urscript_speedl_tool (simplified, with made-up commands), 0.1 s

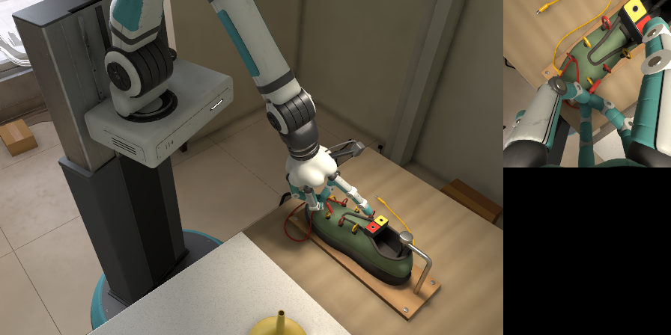R 155 704 641, 33 94 0, -75 26 -61, 0, tips 0 -7 135, 101 -33 138, 6 5 136, -6 4 135, -102 -33 138. Base. Camera 825, 0 69 73, 100 0 0

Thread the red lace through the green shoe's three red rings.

speedl(in_tool([-0.004, -0.008, -0.005, -0.08, 0.06, -0.26]), a=5)
rq_move(255)
set_thumb([0.000, 0.000, 0.000])
set_index([0.000, 0.000, 0.000])
set_middle([0.000, 0.000, 0.000])
set_ring([0.000, 0.000, 0.000])
set_little([0.000, 0.000, 0.000])
set_base([0.000, 0.000, 0.00])
